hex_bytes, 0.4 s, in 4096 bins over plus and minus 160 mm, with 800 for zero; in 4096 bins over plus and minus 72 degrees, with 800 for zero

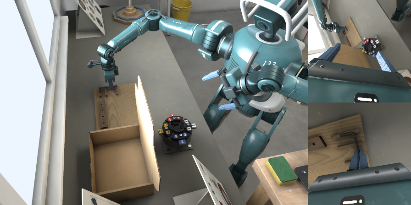R -206 851 951, 0 100 0, -20 0 98, 5. L 219 581 623, -52 71 48, 52 71 -48, 110. Base. Camera 878, 1 71 70, 100 -2 0

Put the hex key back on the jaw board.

800800800800800800C4180080080080080080000A800800800
